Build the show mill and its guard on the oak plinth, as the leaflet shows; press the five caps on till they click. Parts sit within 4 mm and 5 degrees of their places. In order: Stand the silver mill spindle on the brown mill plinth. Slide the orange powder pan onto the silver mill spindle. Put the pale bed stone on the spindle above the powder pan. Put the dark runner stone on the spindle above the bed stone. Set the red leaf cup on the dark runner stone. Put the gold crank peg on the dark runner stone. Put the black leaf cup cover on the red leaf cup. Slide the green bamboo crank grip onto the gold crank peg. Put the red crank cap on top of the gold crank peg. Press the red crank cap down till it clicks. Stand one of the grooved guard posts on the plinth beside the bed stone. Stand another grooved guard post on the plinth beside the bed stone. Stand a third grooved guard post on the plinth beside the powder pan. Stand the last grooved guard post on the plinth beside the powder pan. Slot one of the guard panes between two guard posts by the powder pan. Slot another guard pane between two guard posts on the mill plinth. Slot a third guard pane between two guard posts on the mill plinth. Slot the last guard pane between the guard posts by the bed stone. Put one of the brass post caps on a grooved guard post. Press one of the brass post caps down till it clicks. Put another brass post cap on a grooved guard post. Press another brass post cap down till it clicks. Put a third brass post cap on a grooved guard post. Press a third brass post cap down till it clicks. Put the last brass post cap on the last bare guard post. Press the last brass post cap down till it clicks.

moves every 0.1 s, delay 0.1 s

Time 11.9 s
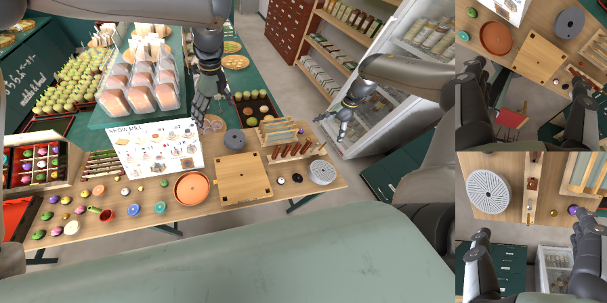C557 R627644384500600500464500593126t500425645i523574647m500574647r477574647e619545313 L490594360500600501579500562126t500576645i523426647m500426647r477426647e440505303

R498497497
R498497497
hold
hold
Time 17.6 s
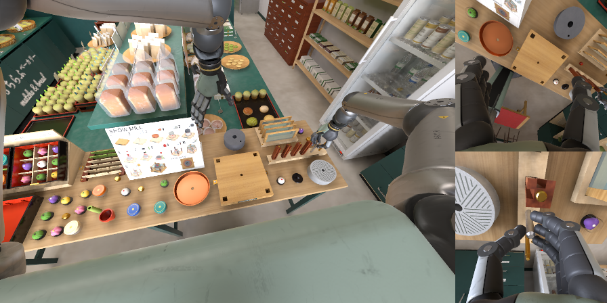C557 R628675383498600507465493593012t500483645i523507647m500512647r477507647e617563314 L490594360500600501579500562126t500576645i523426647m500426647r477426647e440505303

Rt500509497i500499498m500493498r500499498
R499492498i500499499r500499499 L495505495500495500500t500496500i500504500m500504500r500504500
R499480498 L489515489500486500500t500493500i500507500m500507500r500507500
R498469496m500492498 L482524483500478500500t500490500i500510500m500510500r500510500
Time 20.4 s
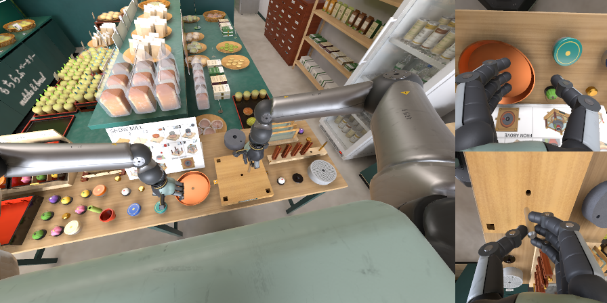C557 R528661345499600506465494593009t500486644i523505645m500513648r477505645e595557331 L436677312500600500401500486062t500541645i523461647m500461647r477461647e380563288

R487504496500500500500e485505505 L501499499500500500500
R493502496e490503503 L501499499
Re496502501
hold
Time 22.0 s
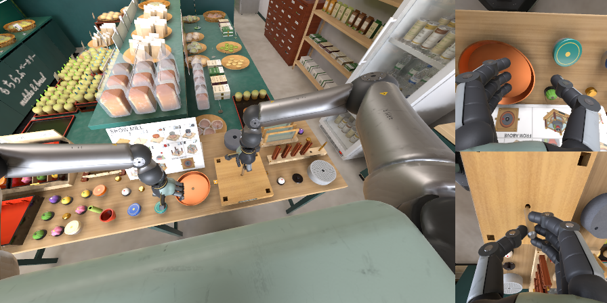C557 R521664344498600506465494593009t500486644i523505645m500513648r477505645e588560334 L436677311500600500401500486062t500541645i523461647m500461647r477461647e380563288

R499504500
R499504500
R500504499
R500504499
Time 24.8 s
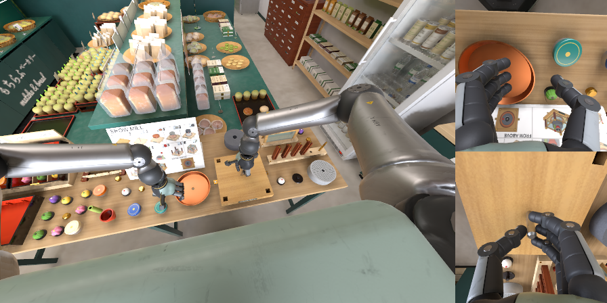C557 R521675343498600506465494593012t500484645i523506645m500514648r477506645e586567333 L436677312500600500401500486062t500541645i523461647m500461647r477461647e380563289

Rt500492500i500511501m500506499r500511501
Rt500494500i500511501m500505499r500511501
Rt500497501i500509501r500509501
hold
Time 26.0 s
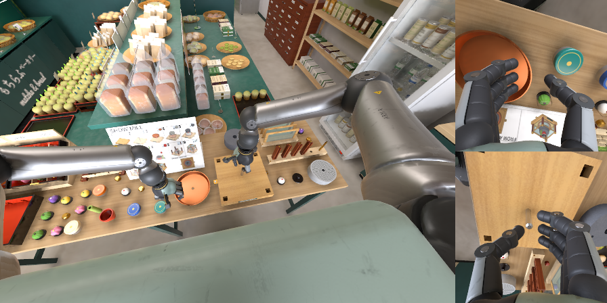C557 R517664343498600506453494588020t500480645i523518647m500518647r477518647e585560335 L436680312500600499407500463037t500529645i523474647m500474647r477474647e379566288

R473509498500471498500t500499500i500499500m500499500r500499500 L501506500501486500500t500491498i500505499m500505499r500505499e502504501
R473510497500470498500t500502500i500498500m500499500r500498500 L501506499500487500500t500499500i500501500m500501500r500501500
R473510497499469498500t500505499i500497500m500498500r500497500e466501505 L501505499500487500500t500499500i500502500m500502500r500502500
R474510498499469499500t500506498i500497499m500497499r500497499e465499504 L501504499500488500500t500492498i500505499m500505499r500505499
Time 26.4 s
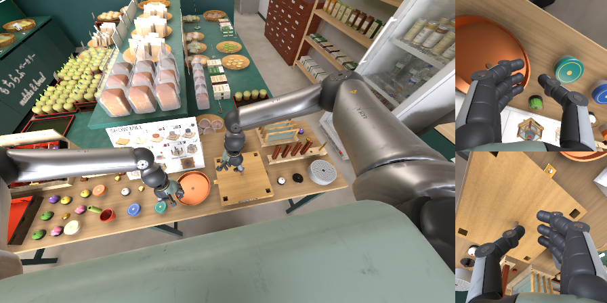C557 R506669342499600504419497559018t500481644i523517646m500517646r477517646e572561338 L436683311500600500417499445022t500520644i523481646m500481646r477481646e380568288

R474509499500470499500t500499500i500501500m500500501r500501500e468500502 L500503499500491500500t500477490i500513496m500513496r500513496
R474509499500469499500t500497501m500501500 L500502499500494500500t500499500i500501500m500501500r500501500
R473510499499469499500i500502501r500502501 L501500499500497500500
R474512499499470499500 L501500498
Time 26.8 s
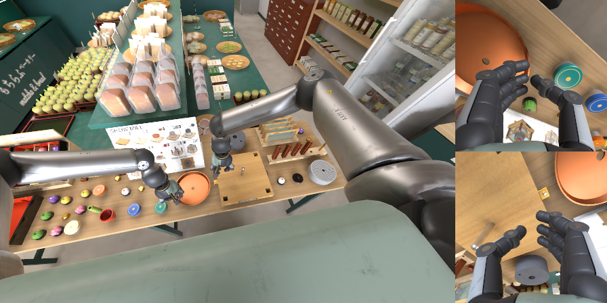C557 R494673342500600503401499516016t500483644i523517646m500516647r477517646e558561339 L436684312500600500424500435004t500510641i523488645m500488645r477488645e380570287

R474513499499470499500
R475513499499470499500e466502494
R475514498499470500500e466502493
R477514499500471500500
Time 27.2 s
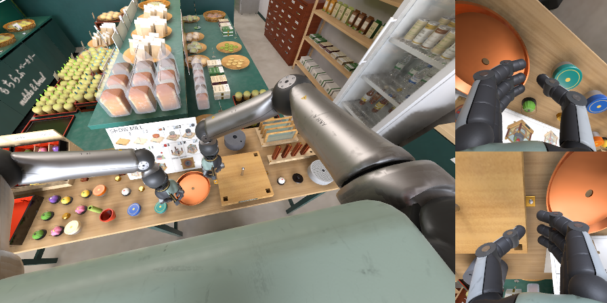C557 R482680342500600501405501470017t500482645i523517647m500517646r477517647e543563337 L436685311500600499424500435017t500518644i523484646m500484646r477484646e380570287

R481513499500475500500
R484511499500480500500
R490508499500486500500
R494505499500491501500
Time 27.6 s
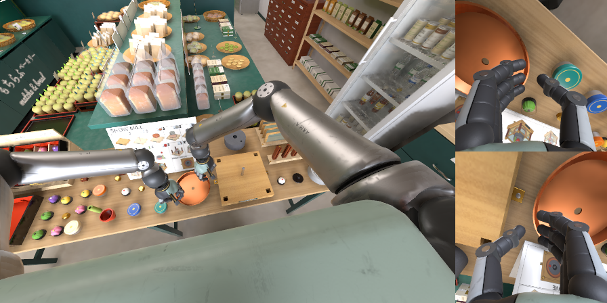C557 R474685342501600501421501439017t500482645i523517647m500517646r477517647e531565334 L436684311500600499424500435017t500518644i523483646m500483646r477483646e381570287

hold
hold
R501499499500500500500
hold
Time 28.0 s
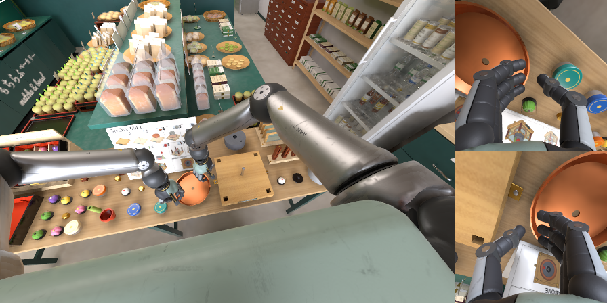C557 R472686342500600501424500435017t500482645i523517647m500517646r477517647e529566333 L436684311500600499424500435017t500518644i523483646m500483646r477483646e381570287

R501499499
hold
hold
R503499499
hold
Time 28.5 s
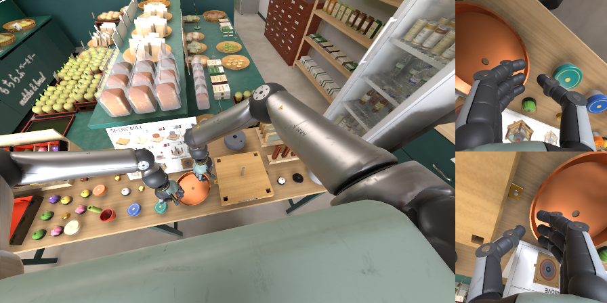C557 R472686342500600500424500435017t500482645i523517647m500517646r477517647e529566333 L436684311500600499424500435017t500518644i523483646m500483646r477483646e381570287

hold
hold
R500507499 L503507502
R499514499e497519495 L504515504
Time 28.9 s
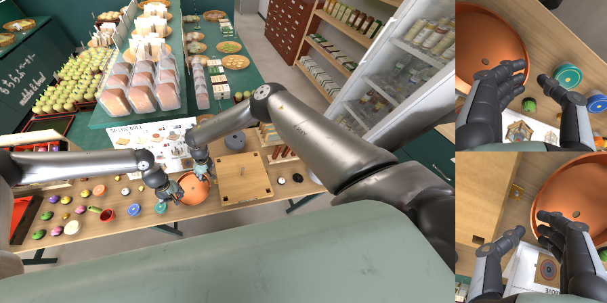C557 R472686342500600501424500435017t500482645i523517647m500517646r477517647e529565333 L436685312500600499424500435017t500518644i523483646m500483646r477483646e381570287

R500516499e498521495 L503519503
R501515499t500501500i500498500m500499500r500498500 L502519501t500500501i500501500m500501500r500501500
R501513499t500504500i500495500m500496500r500495500 L501516500t500496500i500505500m500505500r500505500
R501511499i500495500r500495500 L501513499
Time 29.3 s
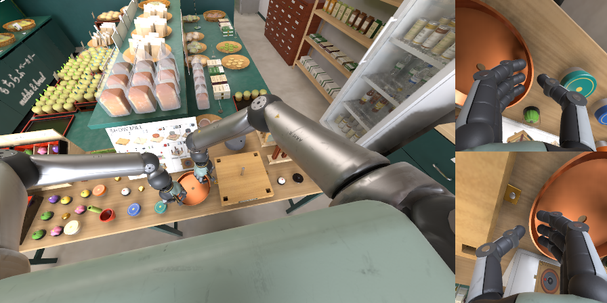C557 R472693341500600500424500435017t500482645i523517647m500517646r477517647e528572331 L437693313500600499424499435017t500519645i523484646m500484646r477484646e384575289

Rt500504501i500494500m500496501r500494500 L501507499t500495500i500505500m500505500r500505500
R501501499t500504501i500494500m500496501r500494500 L501501499t500496500i500505500m500505500r500505500
Rt500505500i500499500m500495500r500494500 Lt500496500i500505500m500505500r500499500
Rt500506500m500494500r500499500 Lt500496500i500502500m500505500r500499500
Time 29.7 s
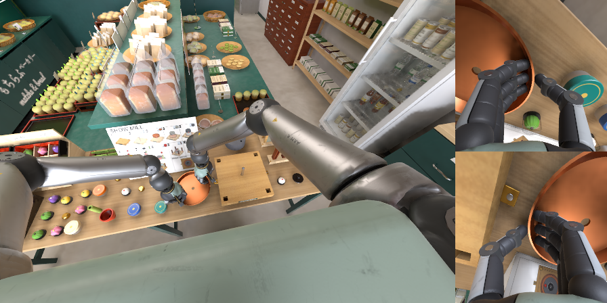C557 R472696342500600500424500435008t500486645i523512647m500512647r477511647e527575330 L437696313500600500424500435006t500514645i523489647m500490647r477488647e385577289

Rt500506499i500501499m500494499r500500499 Lt500496500i500500499m500505500
Rt500506500m500494500 Lt500496501m500501500
Rt500503498i500496499m500498499r500495498 Lt500496501
R502499499t500507496i500493498m500496497r500491497 Lt500499500i500501500m500502499r500501500
Rt500511494i500490497m500493496r500489497 Lt500495497i500504499m500506498r500504499
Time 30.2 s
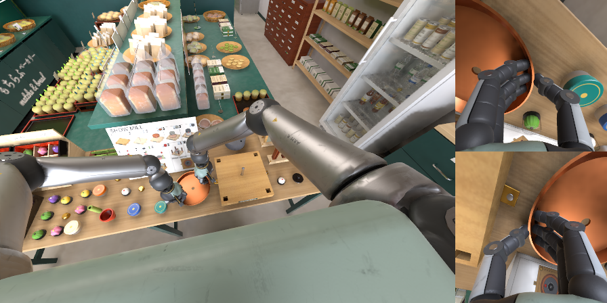C557 R472696342500600500424500435000t500491646i523513647m500508648r477511647e527575330 L437696313500600499424500435001t500510645i523488646m500491647r477486647e384577289

Rr500491497 Lt500491495i500507498m500509497r500507498
Ri500492497 Lt500489494i500508497m500510496r500508497
R502498500m500495498
R502490500 L501490499t500489494r500507497
R503479500 L502479499
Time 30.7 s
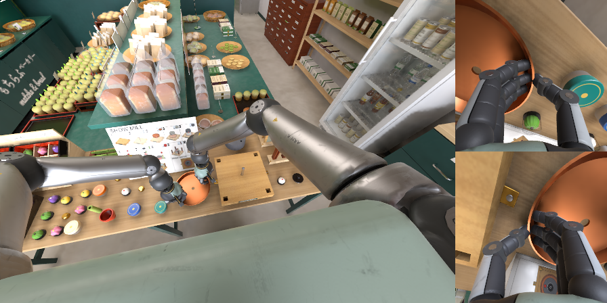C557 R472696341500600500424500435000t500491645i523511647m500507646r477509647e528575330 L437696313500600500424500435000t500508645i523490646m500493647r477488647e384577289

R511469501500502500500 L508470502500502500500
R520465501500504500500 L515466504500504500500e505481511
R530469502500506500500 L523469508500506501500
R538474503500508499500 L529474511500507501500
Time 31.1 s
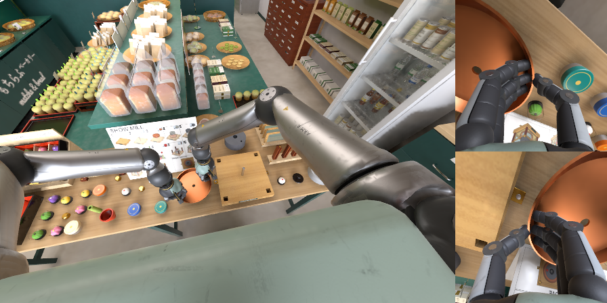C557 R476685341500600500422500437000t500491645i523511647m500507646r477509647e535567334 L441685314501600500422501437000t500508644i523490646m500493647r477488646e384571290

R540477503500508499500e536480509 L531479511500508501500
R540476503500509499500e538478507 L532478512500508500500
R539477502500509500500 L531478511500508500500
R539477501501508500500 L531478511500508501500
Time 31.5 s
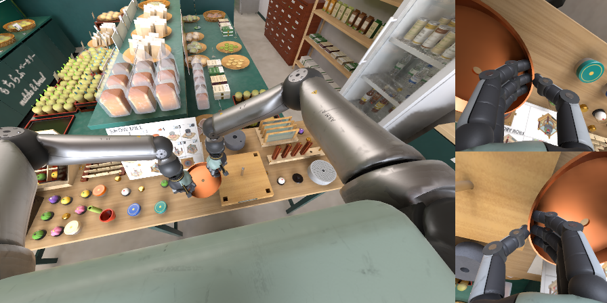C557 R491675342500600500415500447000t500491645i523511647m500507646r477509647e550558338 L453675319500600500416500446000t500508644i523490646m500493647r477488646e392567298

R540478501500508499500 L532479512500508501500
R541478502500509499500 L533479513500508500500e531487519
R542481503500509499500 L535482514500509500500
R542484503500508499500e538485494 L536485515500509500500
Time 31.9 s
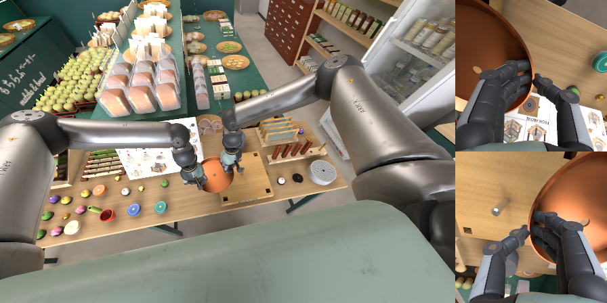C557 R508666343500600500409500458000t500491645i523511647m500507646r477509647e568552339 L467666325500600500410500457000t500508644i523490646m500493647r477488646e404562307

R543488504500509500500 L537489515500509500500
R543492504500509500500 L537493516500509501500
R542497503500508499500 L536498516500508501500
R539500504500508499500 L534501515501507500500
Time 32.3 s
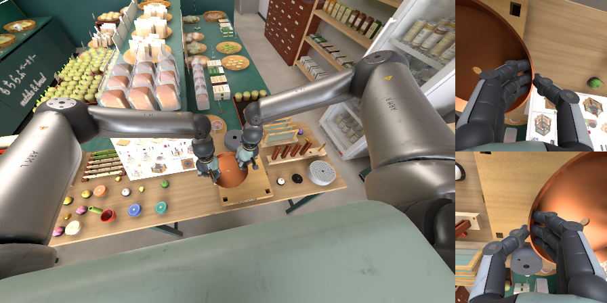C557 R525663345499600500405499470000t500491645i523511647m500507646r477509647e586549334 L483663332500600500405500469000t500508644i523490646m500493647r477489646e419561313

R532502503500507499500e527509488 L528503512501506500500
R526502502501505499500e523509489 L523503510500505500500
R519501501501504499500e516505492 L516502508500504500500
R512500501500503499500 L510501505501503500500
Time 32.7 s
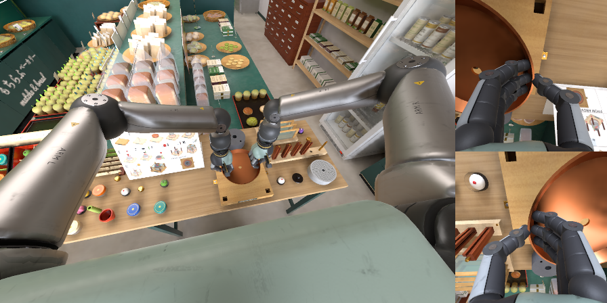C557 R540662347500600500402500479000t500491645i523511647m500507646r477509647e598549329 L496662338500600500402499478000t500508644i523490646m500493647r477488646e433561315

R506500500 L504501502
L500500500
L498500499500500500500
hold
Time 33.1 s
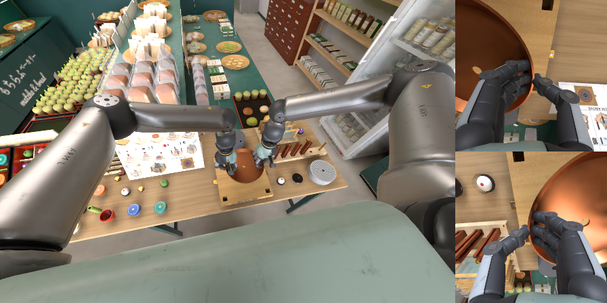C557 R543664347500600500402500482000t500491645i523511647m500507646r477509647e601550327 L499663340500600500402500481000t500508644i523490646m500493647r477489646e437561316

R500499499
R499503499 L497504499
R497509499t500512494 L495510499
R496512499 L495513499
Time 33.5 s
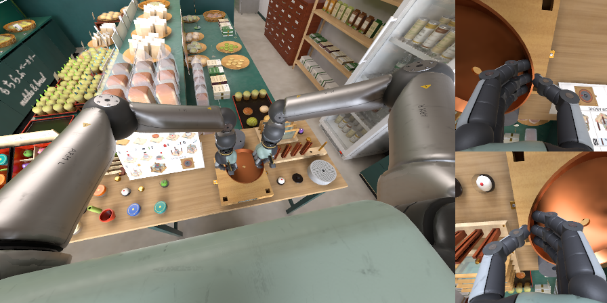C557 R543664347500600500402500482000t500491645i523511647m500507646r477509647e601551328 L499664340500600500402500481000t500508644i523490646m500493647r477489646e437562316

R498512499 L496513499
R499516499 L498517499
R500521499 L498522499
R500524499 L498525499e508513498
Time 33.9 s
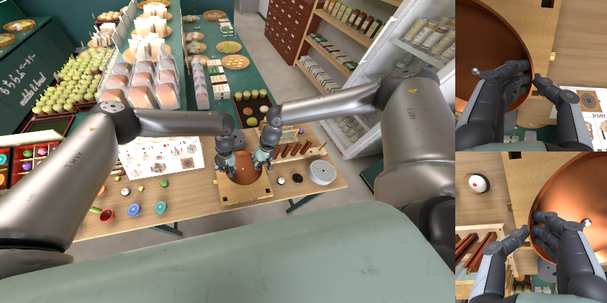C557 R542671347500600500402500482000t500491645i523511647m500507646r477509647e599555329 L498671339500600500402500481000t500508644i523490646m500493647r477489646e438566315

R499525499 L498526499
R499524499e497522499 L498525499
R499522499 L498523499
R500516498 L498517499
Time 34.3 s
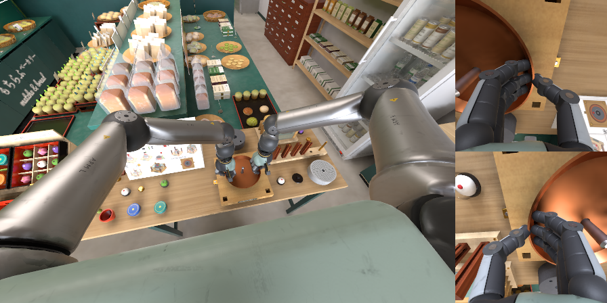C557 R542682347500600500402500482000t500491645i523510646m500507646r477509647e597563329 L498682339500600500402500481000t500509644i523490646m500493647r477489646e440572314

R500510498 L498511498
R499504499 L498505499
hold
R499500499
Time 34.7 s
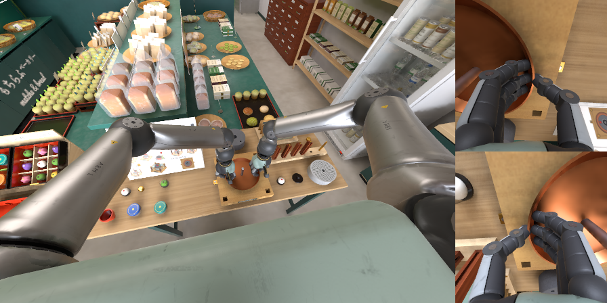C557 R542687347500600500402500482000t500491645i523510646m500507646r477509647e596567329 L498687340500600500402500481000t500509644i523490646m500493647r477489646e442575313

hold
Rt500510495i500494498m500497499r500493498
R500500499t500504498i500497499m500499499r500497499
Rt500499500i500501500m500501500r500501500
hold
Rt500499500i500501500m500501500r500501500
Ri500501500m500501500r500501500
Rt500498500i500502500m500503500r500502500
Rt500493500i500506500m500507500r500506500
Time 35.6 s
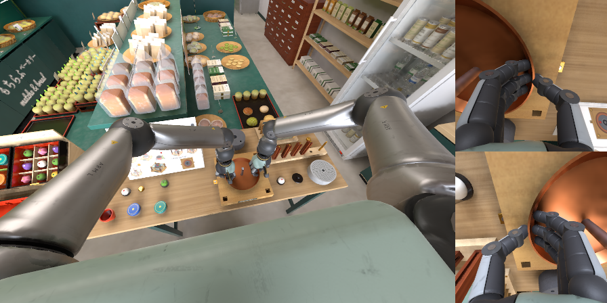C557 R542687348500600500402500482002t500489645i523513647m500509646r477511647e595567329 L498687340500600500402500481000t500509644i523491646m500493646r477489646e442576313

Ri500507500m500508500r500506499
Rm500505501r500506500
Ri500501500r500503500
Rr500499500
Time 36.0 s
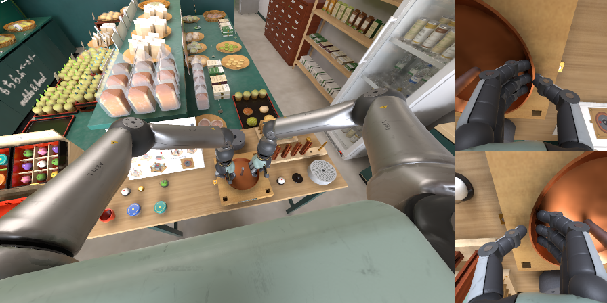C557 R543688348501600500402501482014t500484645i523518647m500515646r477517646e595567329 L498687340500600500402500481000t500509644i523491646m500493646r477489646e442575313

R499498499
R499487499i500499500 Lt500488494i500505499m500508497r500505499
R499474499i500498500
R499464499
